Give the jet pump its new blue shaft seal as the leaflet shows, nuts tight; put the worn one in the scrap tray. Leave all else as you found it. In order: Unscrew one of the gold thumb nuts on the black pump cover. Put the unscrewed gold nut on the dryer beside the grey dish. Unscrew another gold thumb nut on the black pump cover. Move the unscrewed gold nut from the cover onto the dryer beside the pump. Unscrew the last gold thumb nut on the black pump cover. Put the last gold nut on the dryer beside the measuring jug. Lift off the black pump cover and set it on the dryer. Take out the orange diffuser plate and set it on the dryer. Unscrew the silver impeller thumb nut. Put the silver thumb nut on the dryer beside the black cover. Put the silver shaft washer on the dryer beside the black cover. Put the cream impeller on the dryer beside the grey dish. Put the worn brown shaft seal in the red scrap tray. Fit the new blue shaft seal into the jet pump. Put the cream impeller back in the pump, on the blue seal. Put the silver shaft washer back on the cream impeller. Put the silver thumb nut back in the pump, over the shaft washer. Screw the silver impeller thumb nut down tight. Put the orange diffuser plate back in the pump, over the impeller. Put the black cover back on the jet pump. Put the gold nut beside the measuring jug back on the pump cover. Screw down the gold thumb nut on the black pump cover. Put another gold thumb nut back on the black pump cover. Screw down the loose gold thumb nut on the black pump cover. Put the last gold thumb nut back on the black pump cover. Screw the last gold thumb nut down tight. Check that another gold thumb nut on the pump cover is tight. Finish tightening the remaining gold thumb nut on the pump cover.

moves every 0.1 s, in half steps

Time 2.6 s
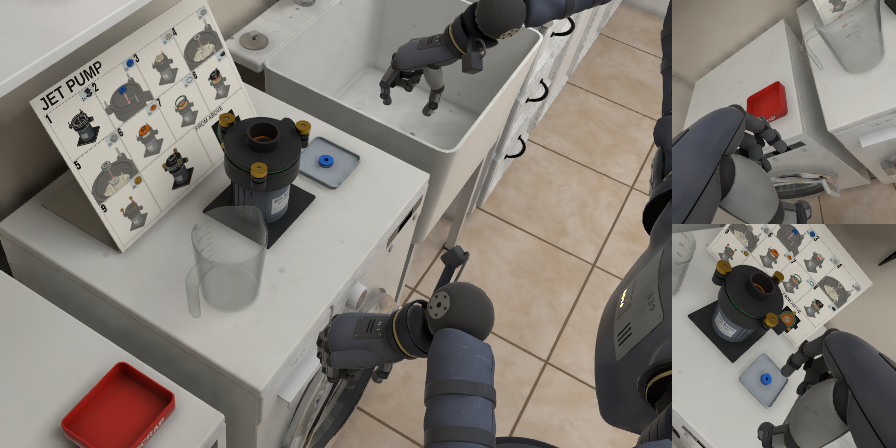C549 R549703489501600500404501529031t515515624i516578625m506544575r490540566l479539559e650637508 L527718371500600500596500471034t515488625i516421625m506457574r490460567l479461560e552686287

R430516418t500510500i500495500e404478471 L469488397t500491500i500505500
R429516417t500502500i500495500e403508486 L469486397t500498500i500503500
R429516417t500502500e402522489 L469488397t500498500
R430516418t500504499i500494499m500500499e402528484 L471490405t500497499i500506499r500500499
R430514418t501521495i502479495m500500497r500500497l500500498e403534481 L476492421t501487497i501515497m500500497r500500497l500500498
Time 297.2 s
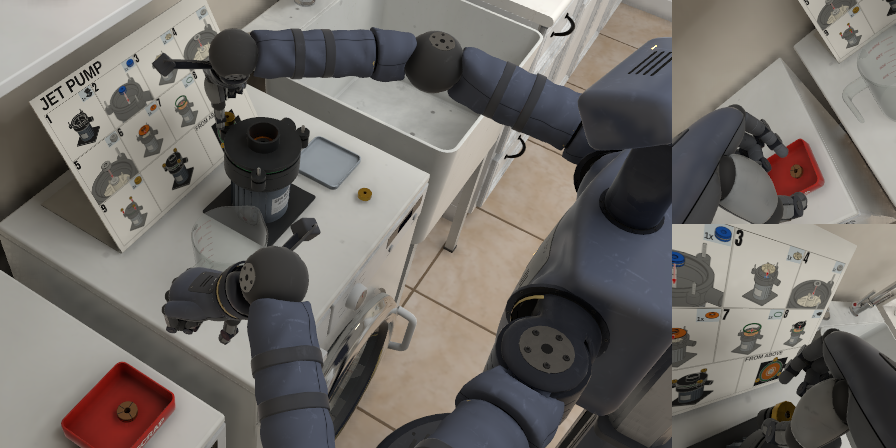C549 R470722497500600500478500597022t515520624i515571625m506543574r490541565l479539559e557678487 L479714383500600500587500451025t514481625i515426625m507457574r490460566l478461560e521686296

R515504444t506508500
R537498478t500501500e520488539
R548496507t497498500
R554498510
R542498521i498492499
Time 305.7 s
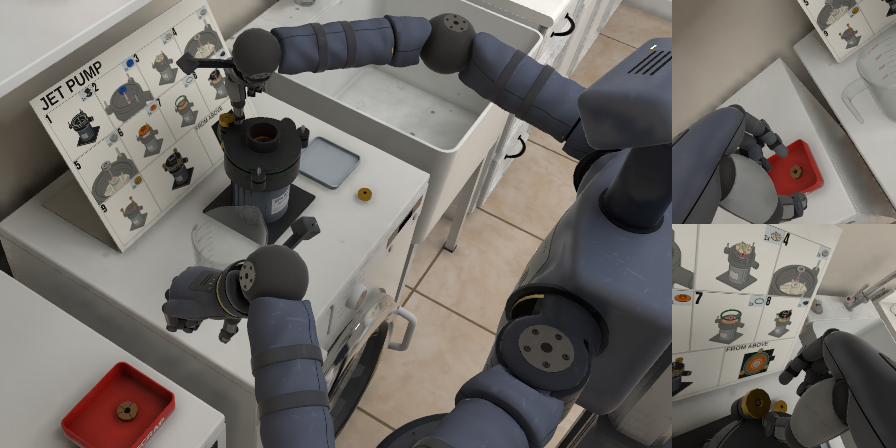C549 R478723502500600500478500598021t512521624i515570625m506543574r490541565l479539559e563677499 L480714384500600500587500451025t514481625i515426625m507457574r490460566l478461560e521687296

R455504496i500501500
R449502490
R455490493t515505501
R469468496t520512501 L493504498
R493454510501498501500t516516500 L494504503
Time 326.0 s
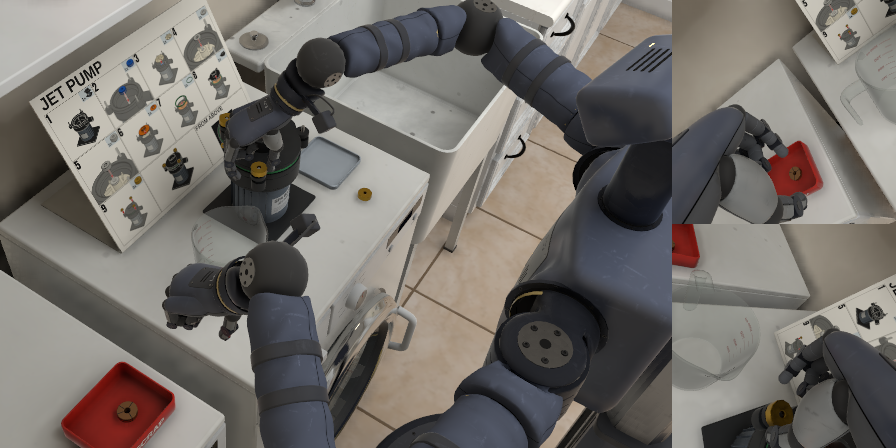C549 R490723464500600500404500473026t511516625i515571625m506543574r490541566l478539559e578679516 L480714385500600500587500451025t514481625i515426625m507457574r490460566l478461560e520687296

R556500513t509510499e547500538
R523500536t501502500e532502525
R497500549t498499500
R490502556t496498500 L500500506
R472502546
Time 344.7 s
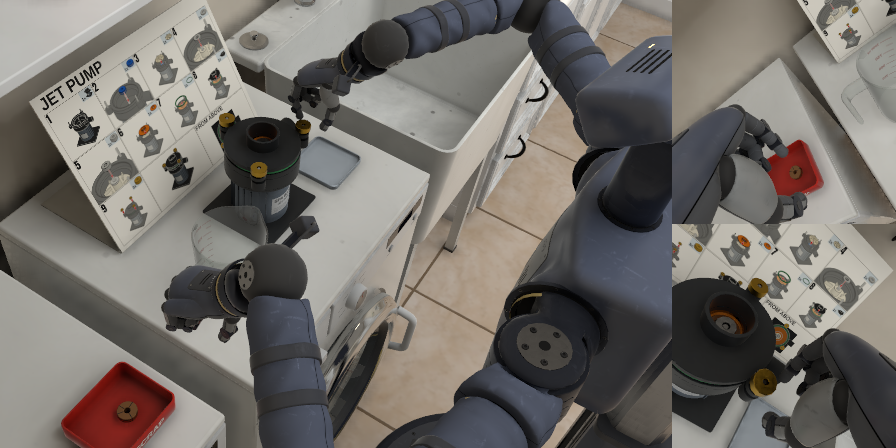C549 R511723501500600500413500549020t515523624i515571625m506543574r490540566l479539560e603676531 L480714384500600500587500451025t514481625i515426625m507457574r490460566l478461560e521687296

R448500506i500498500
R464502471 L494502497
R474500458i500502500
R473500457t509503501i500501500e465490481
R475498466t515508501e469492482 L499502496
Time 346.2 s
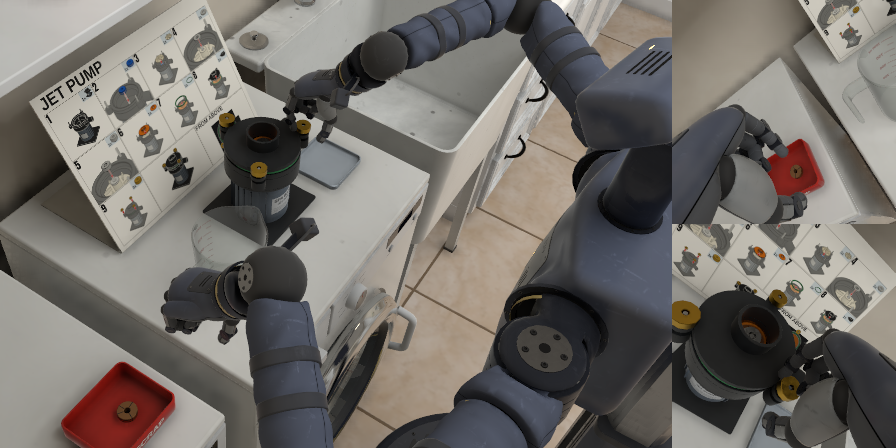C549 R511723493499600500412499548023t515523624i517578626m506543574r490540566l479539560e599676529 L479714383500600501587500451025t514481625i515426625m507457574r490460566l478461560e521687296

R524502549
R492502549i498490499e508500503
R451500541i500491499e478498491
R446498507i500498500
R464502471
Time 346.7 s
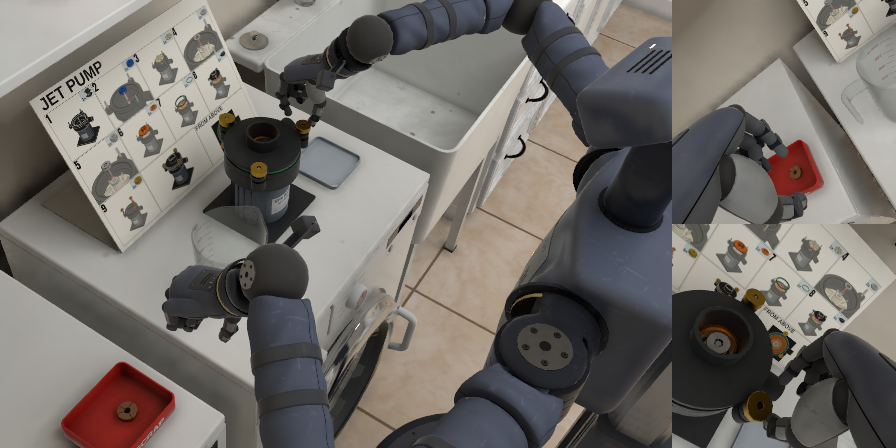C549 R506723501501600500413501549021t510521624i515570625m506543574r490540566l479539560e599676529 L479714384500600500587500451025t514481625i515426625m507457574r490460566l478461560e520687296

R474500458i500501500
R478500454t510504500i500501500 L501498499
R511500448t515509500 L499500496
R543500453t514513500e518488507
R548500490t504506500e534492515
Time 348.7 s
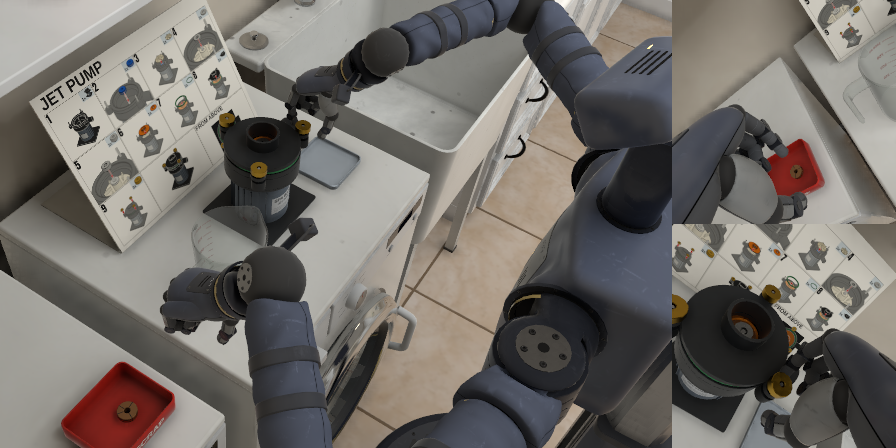C549 R512723495500600500413500549023t517524625i516579626m506543574r490540566l479539560e601676530 L479714383500600500587500451025t514481625i515426625m507457574r490460566l478461560e521687296

R496502542i499490499e513500505
R461498534i500492499e480496491
R453498503i500498500e468496487
R467502471i500501500e466496485
R474500458
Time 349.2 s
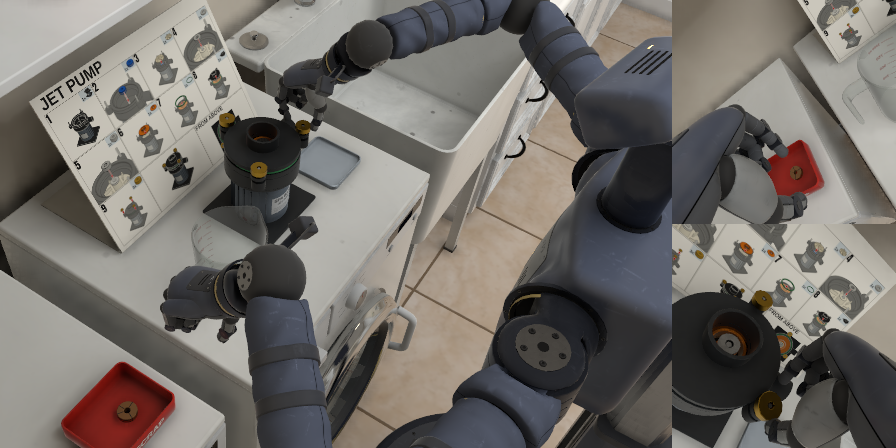C549 R506723498501600500413501549024t509518624i515570625m506543574r490540566l479539560e598675529 L479714384500600500587500451025t514481625i515426625m507457574r490460566l478461560e520687296

R477498458t505504500
R504498460t507508500 L500500497
R533502468t505508499
R540500501t501502500 L500500500
R529498530t499499500
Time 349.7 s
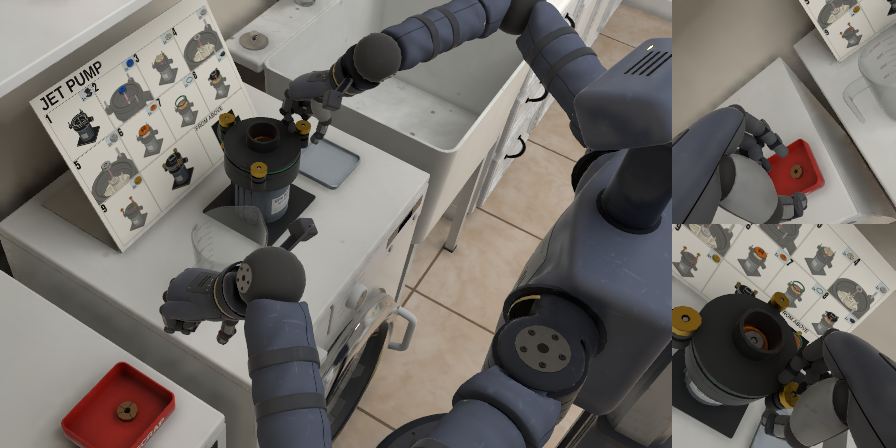C549 R510723493500600500413500549019t516524624i515572625m506543574r490540566l479539560e597675528 L479714383500600500587500451025t514481625i515426625m507457574r490460566l478461560e521687296

R526500542
R523502542
R498502538i499494499e513498505
R465498530i500497500e486496494
R460500499i500499500e468498487
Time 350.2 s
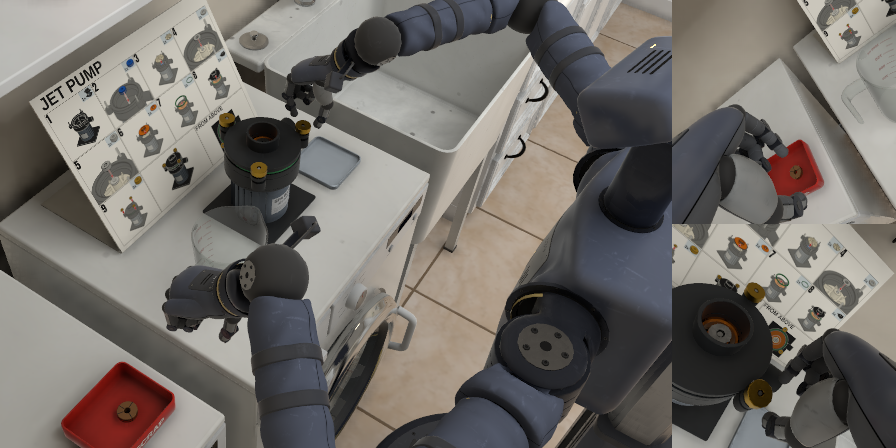C549 R509723502500600500413500549019t515523624i515571625m506543574r490540566l479539560e601676530 L480714384500600500587500451025t514481625i515426625m507457574r490460566l478461560e521687296

R472502471e466498485
R475500460e464494482
R477500456t507502500
R502500456t510506500
R530500465t508509500
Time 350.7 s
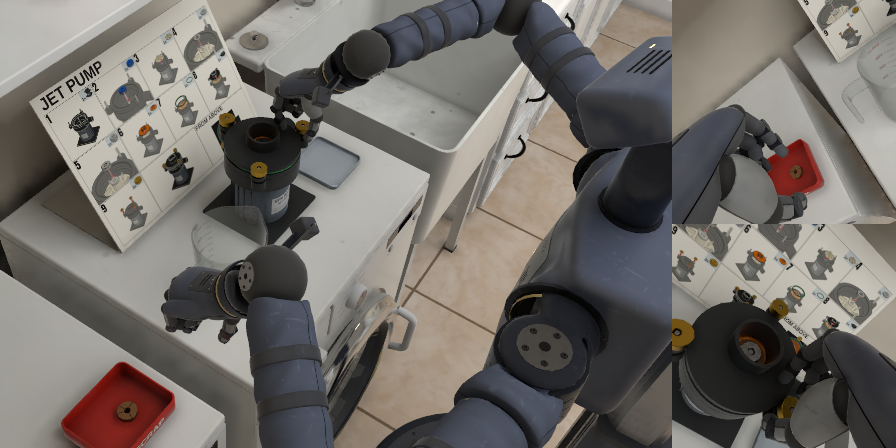C549 R505723493500600500413500549021t515521624i515571625m506543574r490540566l479539560e594675527 L480714384500600500587500451025t514481625i515426625m507457574r490460566l478461560e521687296

R537500498t501502500
R530498532t499500500
R527500543t498499500
R525502540
R496502537i500495499
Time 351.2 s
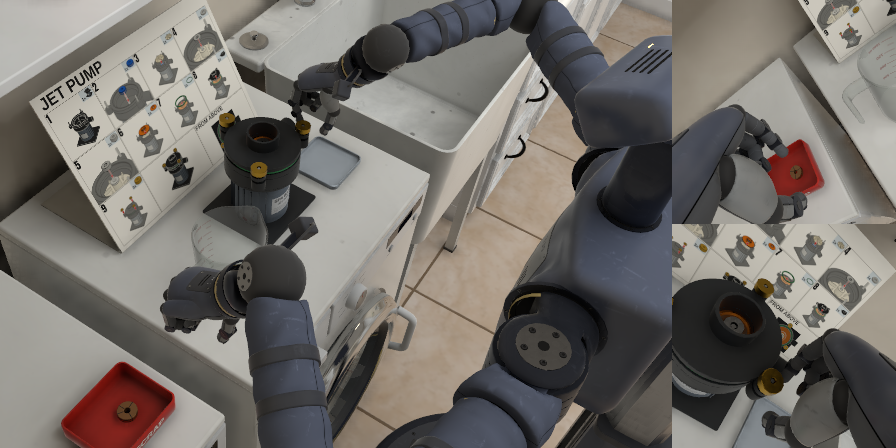C549 R513723499500600500413500549020t516523624i515572625m506543574r490540566l479539560e602676531 L479714384500600500587500451025t514481625i515426625m507457574r490460566l478461560e521687296

R464498529e485494493
R459500500
R472500471
R477500458
R478500454t507502500
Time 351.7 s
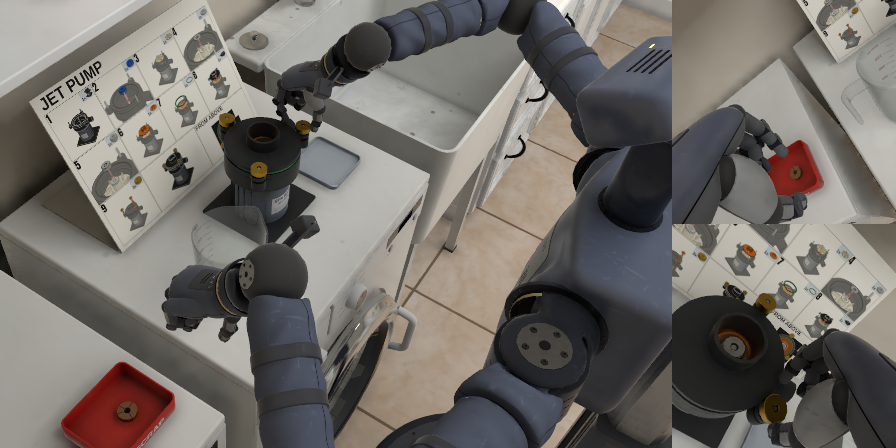C549 R506723497501600500413501549026t507516624i515571625m506543574r490540566l479539560e596675528 L480714384500600500587500451025t514481625i515426625m507457574r490460566l478461560e520687296

R502500456t511506500
R529500464t509508500
R537500498t502502500
R530498532t499500500
R527500543t498499500
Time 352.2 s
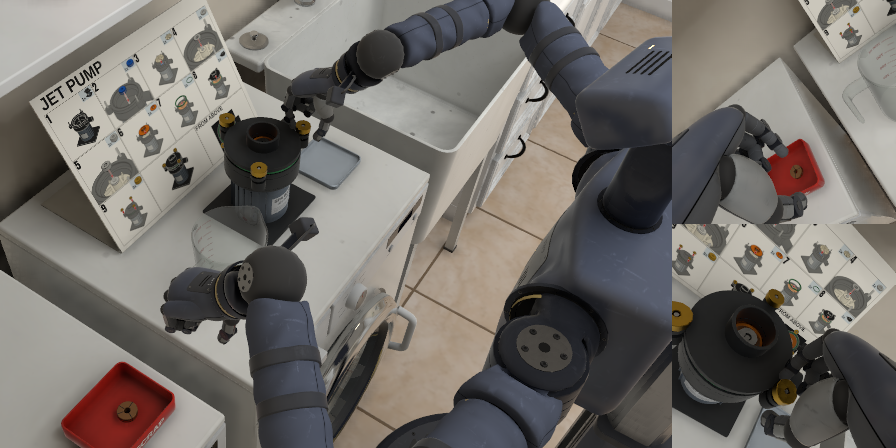C549 R511723495500600500413500549021t517523624i516575625m506543574r490540566l479539560e598676529 L479714384500600500587500451025t514481625i515426625m507457574r490460566l478461560e521687296

R525502540t498499500i499497500e541496517
R496502537
R464498529
R460500499
R472502471
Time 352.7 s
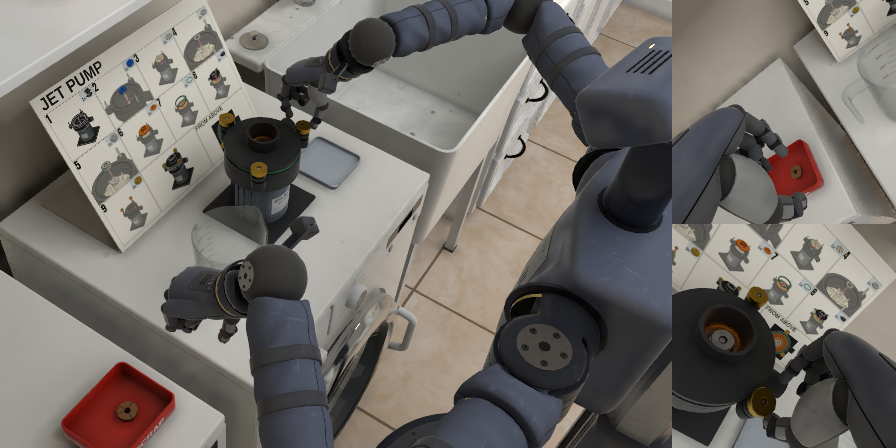C549 R507723500501600500413501549021t511521624i515571625m506543574r490540566l479539560e600676530 L479714384500600500587500451025t514481625i515426625m507457574r490460566l478461560e521687296

R477500458
R477500458t507502500
R499500479t511506500
R523502503t509509500
R527502513t502503500
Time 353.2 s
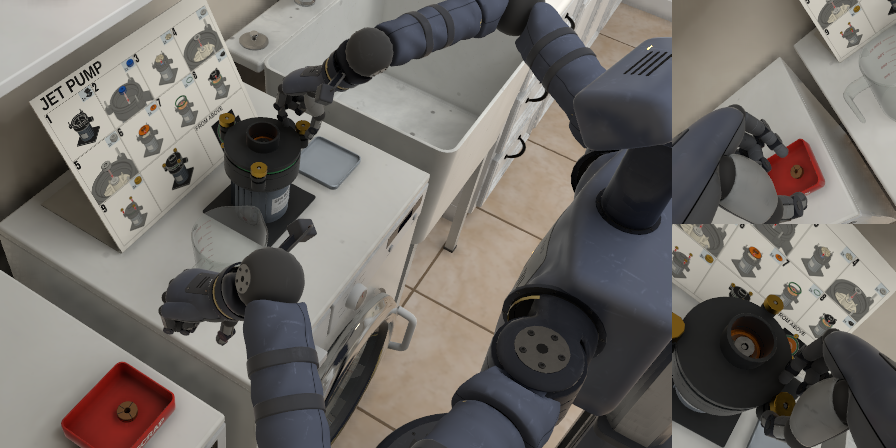C549 R506724495500600500413500549019t517523624i515571625m506543574r490540566l479539560e597676528 L479714383500600501587500451025t514481625i515426625m507457574r490460566l478461560e521687296

R517500512t499500500
Rt498499500
Rt498499500
hold
hold
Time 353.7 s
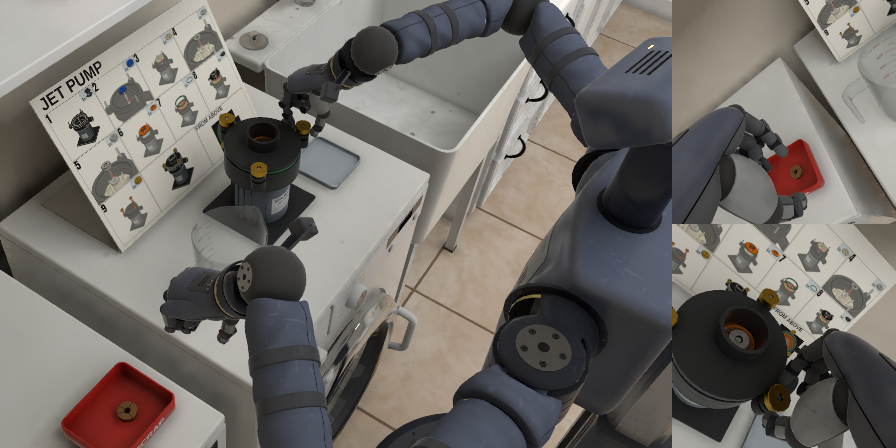C549 R509724496500600500413500549019t515523624i514571625m506543574r490540566l479539560e598676529 L479714384500600500587500451025t514481625i515426625m507457574r490460566l478461560e521687296

R501500499t500505500i501495500
hold
Ri500495500
Rt500499500i500495500
Rt500501500i500499500
Rt501508498i501493498m500501499r500500499l500500499
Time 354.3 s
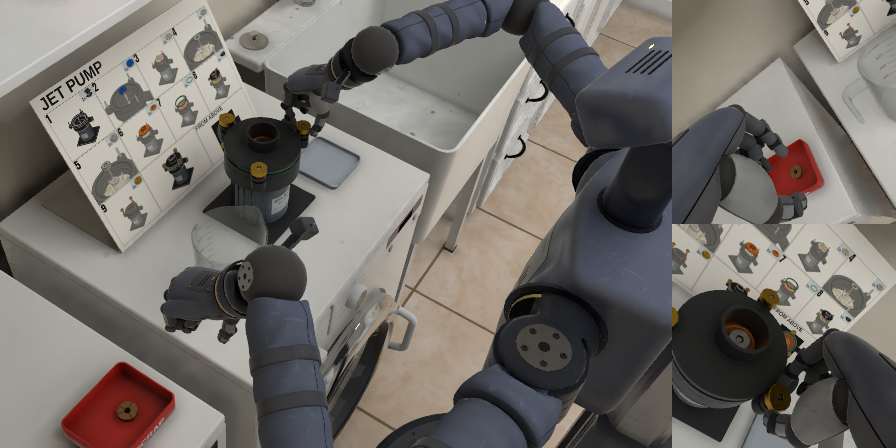C549 R509724496500600500413500549015t515525625i515566626m506543574r490540566l479539560e598676529 L479714384500600500587500451025t514481625i515426625m507457574r490460566l478461560e521687296

Rt501514497i502489497m500500497r500500497l500500497
Rt501511498i501492498l501500497
Rt501508498i501494498m500500497r500500497
Rm500500497r500500497l501501497
Rm500500497r500500497
Rm500500497r500500497l500500498
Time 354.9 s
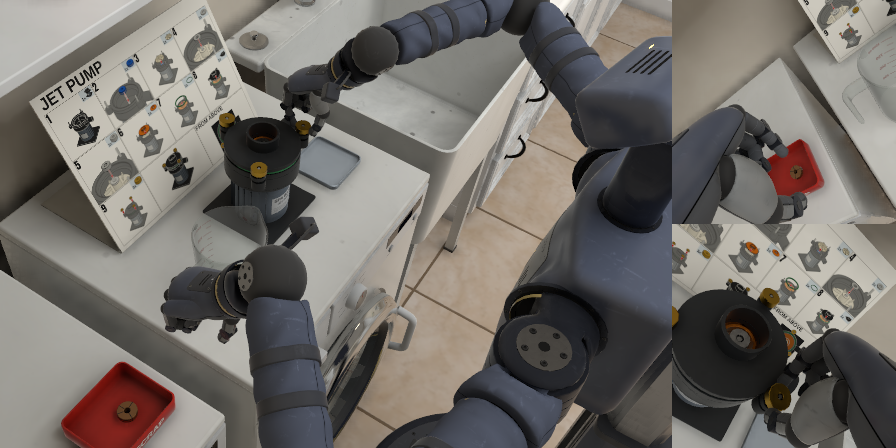C549 R509724496500600500413500549013t515527624i516565625m506543569r490540561l479540555e598676529 L479714384500600500587500451025t514481625i515426625m507457574r490460566l478461560e521687296

Rm500500497r500500497l500500498
hold
Rm500500497r500501498l500501498
hold
hold
Rm500501499r499501499l500501499
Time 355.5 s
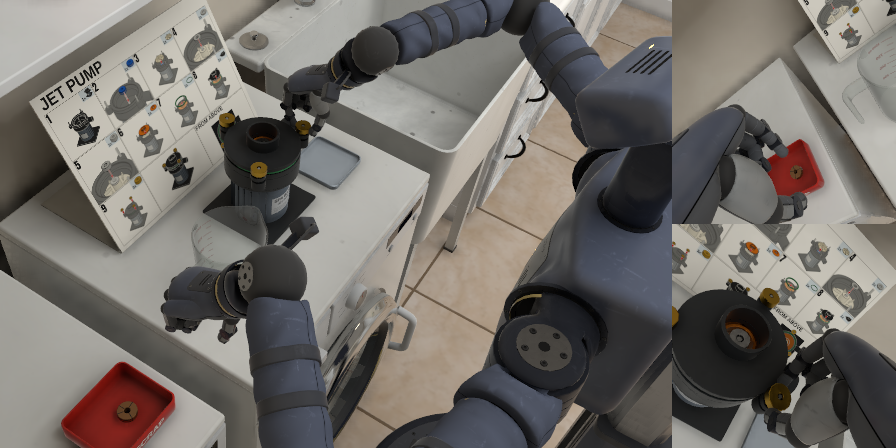C549 R509724496500600500413500549013t515527624i516565625m507544564r490541557l479541552e598676529 L479714384500600500587500451025t514481625i515426625m507457574r490460566l478461560e521687296

hold
hold
Rr500502499
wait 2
Rt501509498i501491498m500500501r500499501l500500501
Rt500496500i500504500m500500502r500498502l500500502
Rt498495500i502505500m500500503r500498503l500499502
Rt492497500i507503500m500500503r500499503l501499502
Rt486502500i513498500m500500503
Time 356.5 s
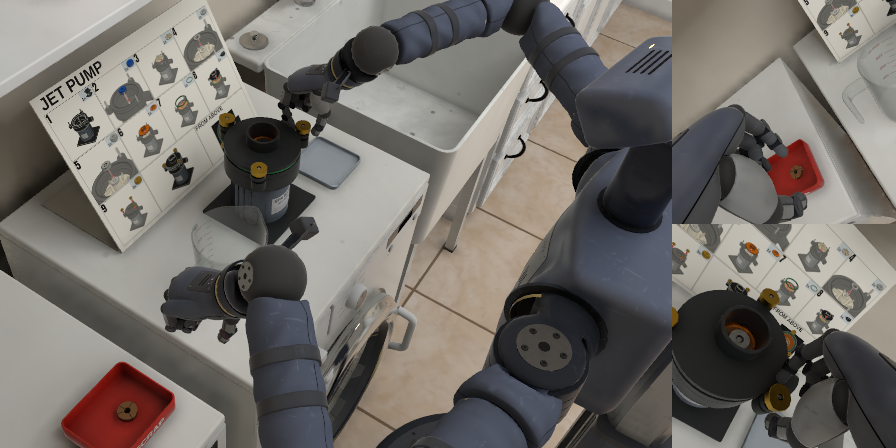C549 R509724496500600500413500549019t510523624i520569625m507544567r490541560l479540554e598676529 L479714384500600500587500451025t514481625i515426625m507457574r490460566l478461560e521687296

Rt485507500i515493500r500500502l501500502
Rt490509500i510492500
Rt500511500i501490499m500500501
R500500500t509515499i493486496m500500501r500500501l500500501
Rt513517497i490483494
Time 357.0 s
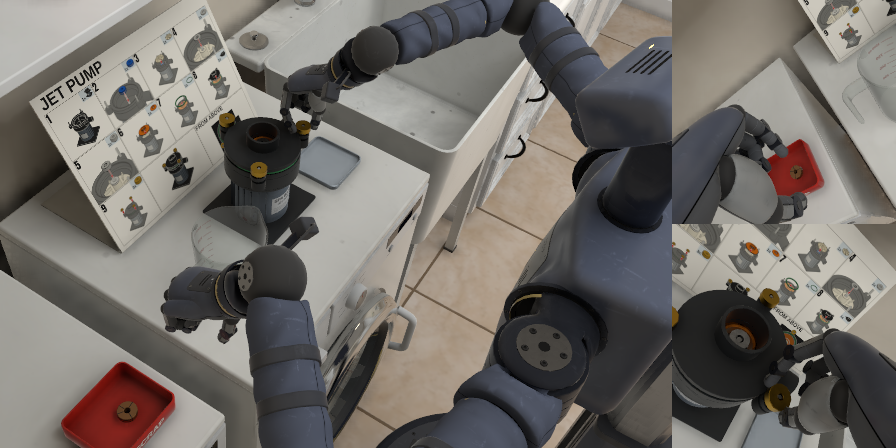C549 R509724496500600500413500549002t500534624i530557624m507544569r490541562l479540556e598676529 L479714384500600500587500451025t514481625i515426625m507457574r490460566l478461560e521687296

Rt515510499i493488496m500500501r500500501
Ri493489496
Rt516510498i493489495
Rt515512496i493488494
Rt515514495i493488493
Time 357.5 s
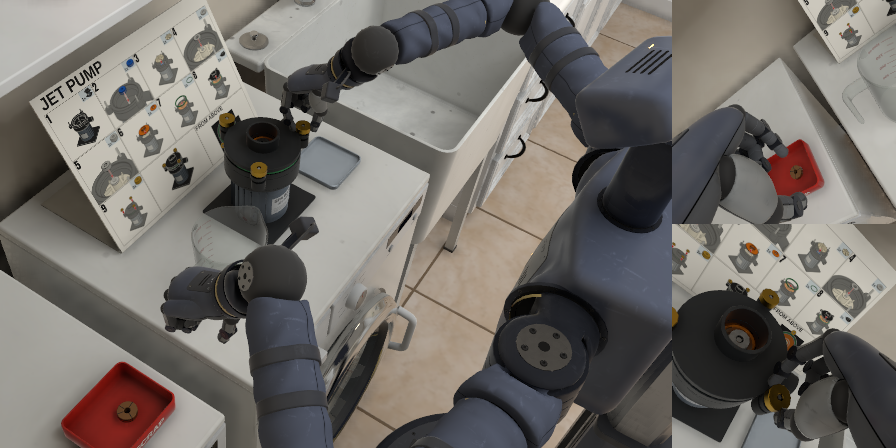C549 R509724496500600500413500549007t505530624i525560625m507544570r490541562l479540556e598676529 L479714384500600500587500451025t514481625i515426625m507457574r490460566l478461560e521687296

Rt515515495i494487494m500500501r500500501
Rt514517494i495486494
Rt513518494i497485495
Rl500500501
Rt506498500i496504500
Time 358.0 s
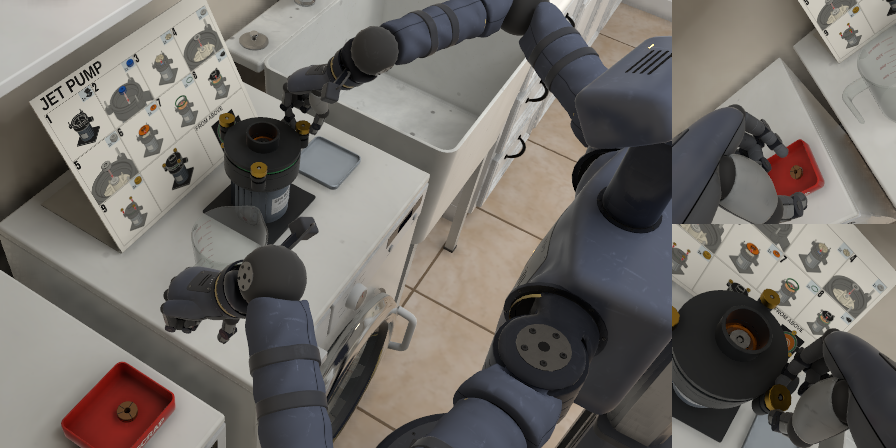C549 R508724496500600500413500549011t511528624i517563625m507544571r490541563l479540556e598676529 L479714384500600500587500451025t514481625i515426625m507457574r490460566l478461560e521687296

Rt506495500i497507500
Rt506495500
Rt498497500i504504500
Rt488501500i511499500
Rt483506500i516494500
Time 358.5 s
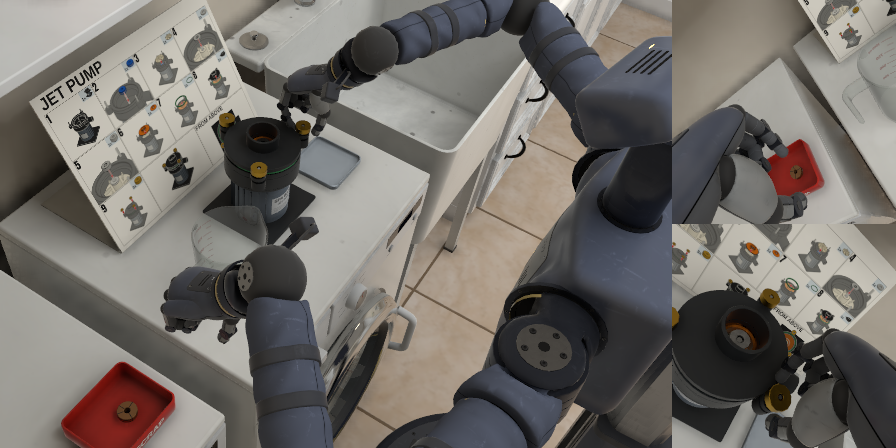C549 R509724496500600500413500549019t508523624i523569625m507544571r490541563l478540557e598676529 L479714384500600500587500451025t514481625i515426625m507457574r490460566l478461560e521687296

Rt485509500i514492500
Rt494510500i505491500
Rt506513499i496487497
Rt513517498i491483495
Rt516511499i493488496
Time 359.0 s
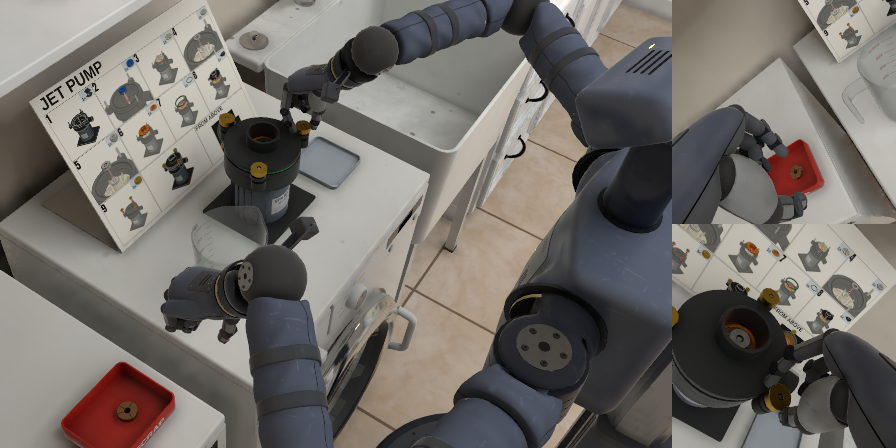C549 R509724496500600500413500549001t500535624i530557624m507544571r490541563l478540557e598676529 L479714384500600500587500451025t514481625i515426625m507457574r490460566l478461560e521687296

Ri493489496
Rt515510498i493489495
Rt515511497i493488494
Rt515513496i492488494 L500500500
Rt515514495
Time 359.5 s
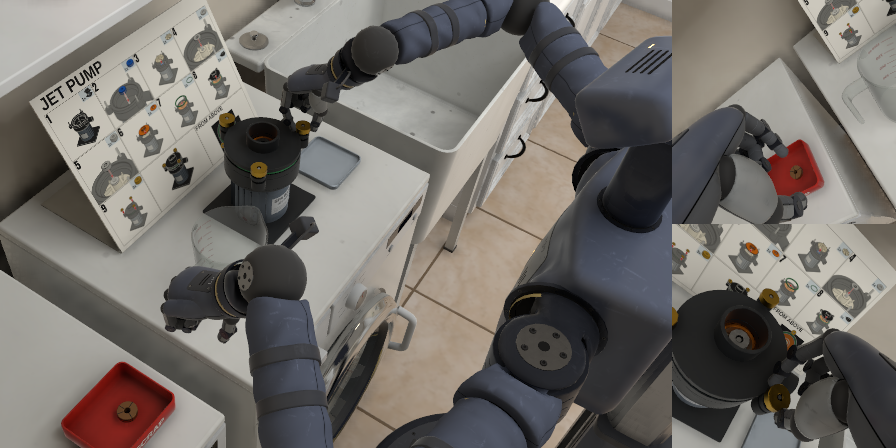C549 R509724496500600500413500549007t505531624i524561625m507544571r490541563l478540557e598676529 L479714384500600500587500451025t514481625i515426625m507457574r490460566l478461560e521687296

Rt515515494i493487494
Rt515517494
Rt516517495
Rt511498501i496504501
Rt509495501i497507501
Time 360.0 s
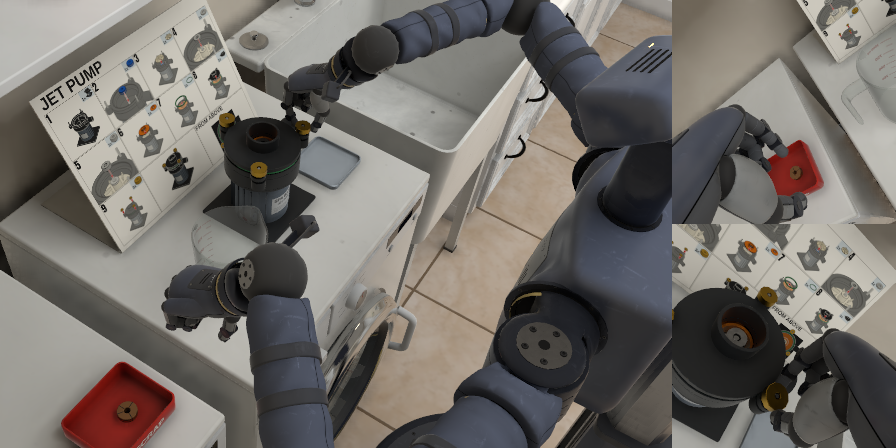C549 R509724497500600500413500549011t510528624i516564625m507544571r490541563l478540557e599676529 L480714384500600500587500451025t514481625i515426625m507457574r490460566l478461560e521687296

Rt508493500i497508500
Rt502496500i501505500
Rt492499500i508501500
Rt484504500i514496500
Rt483508500i515492500
